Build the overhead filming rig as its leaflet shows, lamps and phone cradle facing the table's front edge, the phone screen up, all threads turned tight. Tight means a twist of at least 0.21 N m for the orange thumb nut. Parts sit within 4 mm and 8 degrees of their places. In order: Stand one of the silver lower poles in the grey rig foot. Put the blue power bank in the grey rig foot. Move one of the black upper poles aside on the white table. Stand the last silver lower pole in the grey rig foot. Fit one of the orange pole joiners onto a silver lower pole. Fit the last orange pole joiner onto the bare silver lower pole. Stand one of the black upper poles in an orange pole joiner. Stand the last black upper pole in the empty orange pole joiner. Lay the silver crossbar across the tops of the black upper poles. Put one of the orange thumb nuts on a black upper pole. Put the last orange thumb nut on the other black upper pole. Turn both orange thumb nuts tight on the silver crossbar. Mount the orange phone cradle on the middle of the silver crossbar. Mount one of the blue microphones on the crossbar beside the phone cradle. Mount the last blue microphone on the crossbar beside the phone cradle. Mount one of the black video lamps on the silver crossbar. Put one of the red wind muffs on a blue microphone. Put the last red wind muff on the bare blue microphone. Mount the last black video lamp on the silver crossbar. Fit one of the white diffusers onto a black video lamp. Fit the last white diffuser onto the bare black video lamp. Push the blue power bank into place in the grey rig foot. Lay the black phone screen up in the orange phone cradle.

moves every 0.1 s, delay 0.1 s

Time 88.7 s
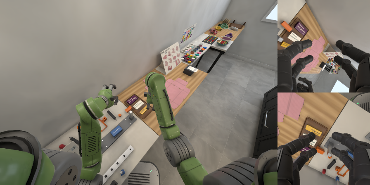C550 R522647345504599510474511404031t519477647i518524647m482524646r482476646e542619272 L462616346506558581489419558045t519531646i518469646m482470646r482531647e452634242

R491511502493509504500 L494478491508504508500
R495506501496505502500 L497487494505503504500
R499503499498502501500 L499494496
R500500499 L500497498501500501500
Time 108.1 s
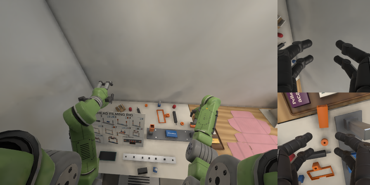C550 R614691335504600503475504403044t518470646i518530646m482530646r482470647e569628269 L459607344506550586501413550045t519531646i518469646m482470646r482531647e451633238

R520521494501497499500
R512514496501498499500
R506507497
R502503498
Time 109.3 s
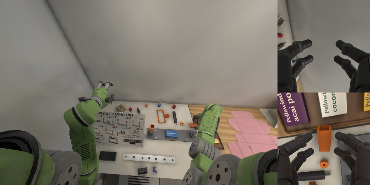C550 R622706334505600503479504402044t518470646i518530646m482530646r482470647e573630272 L459607344506550586501413550045t519531646i518469646m482470646r482531647e451633238

R500517498
R500512499
R499505499
R499501499
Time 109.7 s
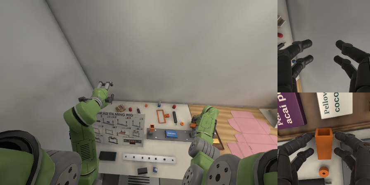C550 R622713334505600504479505402044t518470646i518530646m482530646r482470647e573631272 L459607343506550586501413550045t519531646i518469646m482470646r482531647e451633238

hold
Rt500505500i500495500m500495500r500505500
Rt500510500i500490500m500490500
Rt500504500m500495500r500505500
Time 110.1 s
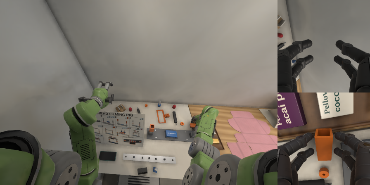C550 R622713334505600504479505402040t518473646i518528646m482528646r482472647e573632272 L459607344506550586501413550045t519531646i518469646m482470646r482531647e451633238

Rt500504500i500495500m500495500r500505500
Rt500499500i500500501m500497500r500505500
Rt500506499i500493498m500492498r500508498
Rt500515495i500478492m500479492r500520492
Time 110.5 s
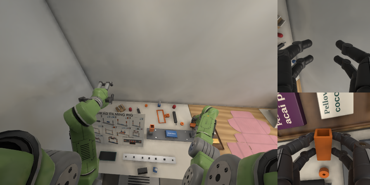C550 R622713334505600504479505402029t518477646i518522647m482522647r482477647e573632272 L459607344506550586501413550045t519531646i518469646m482470646r482531647e451633238

Rt500524490i500467484m500468484r500531485
R499495499t500521491i500471486m500471486r500529486
R499488499t500518492i500474488m500474489r500525489
R499483499t500517494i500476490m500477491r500523491
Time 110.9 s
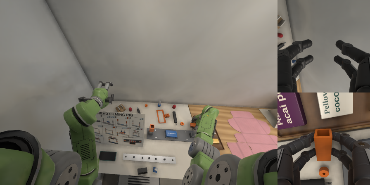C550 R622712334505600504479505402025t518479646i518520646m482520645r482479646e573631272 L459607343506550586501413550045t519531646i518469646m482470646r482531647e451633238

R500481499t500516494i500477490r500522491
R500485499m500478491
Ri500478491r500521492
R499498500
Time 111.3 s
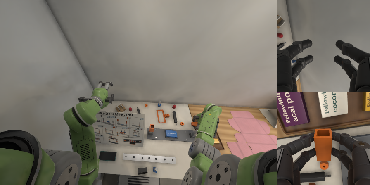C550 R622705334505600504479505402025t518479646i518520646m482520646r482479646e572630271 L459607344506550586501413550045t519531646i518469646m482470646r482531647e451633238

Rt500515494m500479492
hold
R500495499500500498500i500479491
R500487500499499493500
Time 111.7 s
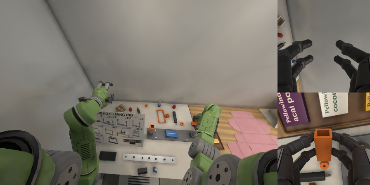C550 R622705334506600504479505402025t518479646i518520646m482520646r482479646e572630271 L459607343506550586501413550045t519531646i518469646m482470646r482531647e451633238

R500479501498499488500
R500472502498499484500
R501467503498498482500
R501466503497498481500
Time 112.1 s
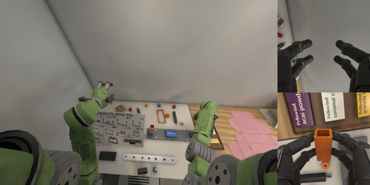C550 R623695335524597502482506402025t518479646i518520646m482520646r482479646e568630269 L459607343506550586501413550045t519531646i518469646m482470646r482531647e451633238

R500468502497498481500
R499471501498498481500
R498474498497498481500
R496477496497499481500
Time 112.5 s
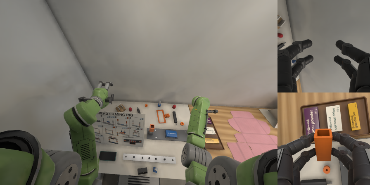C550 R624681335554584499487507401025t518479646i518520646m482520646r482479646e560629265 L459607344506550586501413550045t519531646i518469646m482470646r482531647e451633238

R494481494497499481500
R493485491497499481500
R491488488497499481500
R489492486497499481500
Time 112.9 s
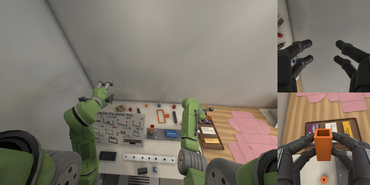C550 R622673332575566497491506401025t518479646i518520646m482520646r482479646e555631260 L459607344506550586501413550045t519531646i518469646m482470646r482531647e451633238

R487496483496499481500
R486499481496499481500
R484502479496499481500
R483505476496499481500
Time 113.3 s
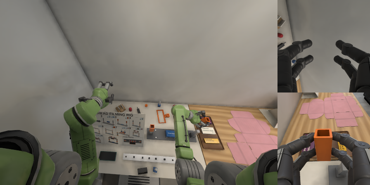C550 R617671326589545496494503400025t518479646i518520646m482520646r482479646e552634254 L459607344506550586501413550045t519531646i518469646m482470646r482531647e451633238

R483507477497500483500
R485508479497500485500
R489506484498500489500
R493504490499500493500
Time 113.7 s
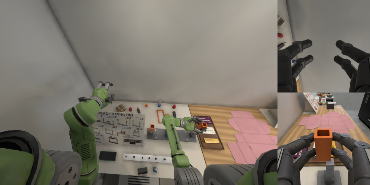C550 R610674316598521495495500400025t518479646i518520646m482520646r482479646e551637246 L459607344506550586501413550045t519531646i518469646m482470646r482531647e452633238

R496502494499501496500
R498501497
hold
hold
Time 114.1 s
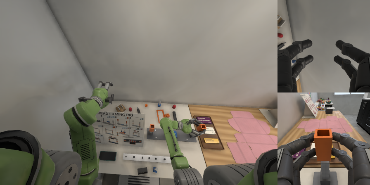C550 R609675315598517494494499400025t518479646i518520646m482520646r482479646e551637246 L459607344506550586501413550045t519531646i518469646m482470646r482531647e451633238

hold
R501504498500500501500
R501509497
R501510497500499501500
R500508499
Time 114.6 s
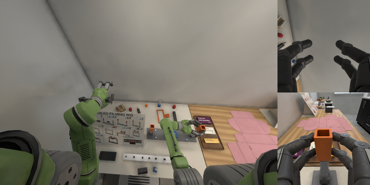C550 R609677314598518494494499400025t518479646i518520646m482520646r482479646e551638246 L459607344506550586501413550045t519531646i518469646m482470646r482531647e451633238

R500506499
R500506499
R500504499
hold
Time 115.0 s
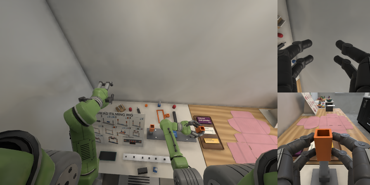C550 R609680314598519495495499400025t518479646i518520646m482520646r482479646e551638246 L459607344506550586501413550045t519531646i518469646m482470646r482531647e451633238

hold
R500504499
R499509500
R499511500
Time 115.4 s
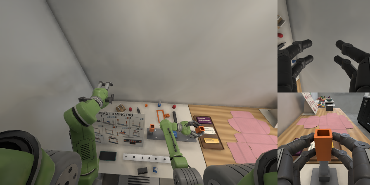C550 R609682314598519495495499400025t518479646i518520646m482520646r482479646e551639247 L459607344506550586501413550045t519531646i518469646m482470646r482531647e451633238

R500510500
R500509499
R500507499t500512495i500483494m500484494r500516495
R500504499t500504499i500494499m500494499r500505499
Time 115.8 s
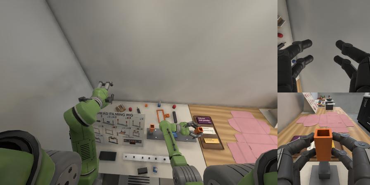C550 R609686314598519495495499400025t518479646i518520646m482520646r482479646e551640248 L459607344506550586501413550045t519531646i518469646m482470646r482531647e451633238

Rt500499500i500501500m500501500r500499500
Rt500499500i500501500m500501500r500499500
Rt500498500i500502500m500502500r500498500
Rt500498500i500502500m500502500r500498500
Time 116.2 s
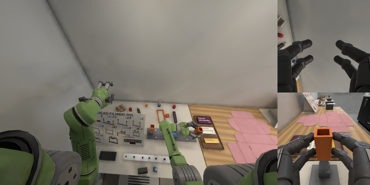C550 R609687314598519495495499400030t519477646i518523647m482522646r482477646e551640249 L459607344506550587501413550045t519531646i518469646m482470646r482531647e452633238

Rt500495500i500506500m500505500r500495500
Rm500505500
Rt500496500
Rm500503500r500498500
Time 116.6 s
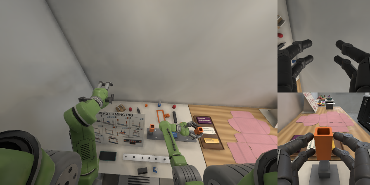C550 R609687314598519495495499400040t519472646i518528647m482527646r482472646e551640249 L459607344506550586501413550045t519531646i518469646m482470646r482531647e451633238

R499499500
R494493500
R489487500
R484481501502501501500
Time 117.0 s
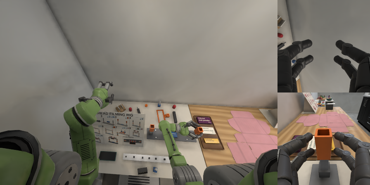C550 R607685314598519495495499400041t519471646i518529647m482529646r482471646e551640248 L459607344506550586501413550045t519531646i518469646m482470646r482531647e451633238

R481479502503501502500t500502500i500497500m500498500r500502500
R482483504506502504500i500495499m500496500r500504500
R486490507509504507500t500511497i500484495m500484496r500516496
R490499511513506510500t500500501i500499500m500499500r500501500
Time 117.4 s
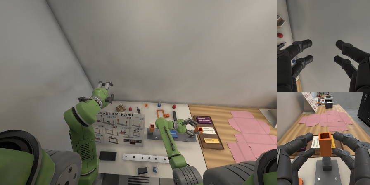C550 R600678316597524495493506400036t519473646i518526646m482527646r482474646e550637247 L459607344506550587501413550045t519531646i518469646m482470646r482531647e452633238

R493505513517507513500t500509498i500488497m500489497r500512497
R495509514519507515500t500496502i500507503m500506502r500494502
R495510514519507515500t500498501
R495510513519507515500i500508502
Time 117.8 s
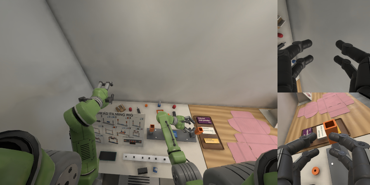C550 R596682322588547494478530407029t519476646i518522646m482522646r482478646e550637251 L459607344506550586501413550045t519531646i518469646m482470646r482531647e451633238

R495509513519508516500r500496501
R496510513518509516500
R496510513518509515500
R495510513517510515500
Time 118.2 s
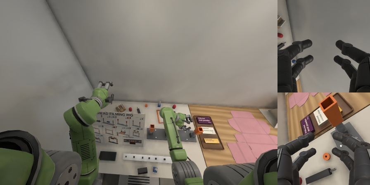C550 R594687329575566499458547422034t519475647i518525647m482525646r482475647e551638253 L459607344506550586501413550045t519531646i518469646m482470646r482531647e452633238

R495511513516511516500
R496510514515511516500
R496511513514512516500
R496510513513513516500
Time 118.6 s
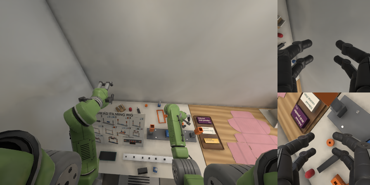C550 R592692335558582504434549443034t519475647i518525647m482525646r482475647e552639256 L459607344506550586501413550045t519531646i518469646m482470646r482531647e451633238

R496510513512514517500
R496510514511514518500
R495511513510515518500
R495511513510515518500
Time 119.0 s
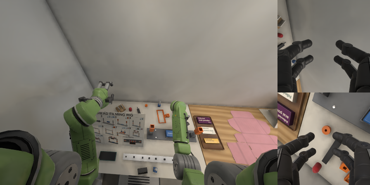C550 R589696341539592507415539464034t519475647i518525647m482525646r482475647e553640259 L459607344506550586501413550045t519531646i518469646m482470646r482531647e451633238

R496511513510516518500
R496511513509516518500
R496510513508515517500
R497509511508513515500
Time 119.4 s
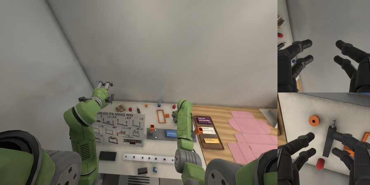C550 R587702347516598514402517490034t519475647i518525646m482525646r482475647e556641264 L459607344506550586501413550045t519531646i518469646m482470646r482531647e451633238

R498508508507511513500
R498505505505508509500
R498502502503504505500
R499500501501502502500
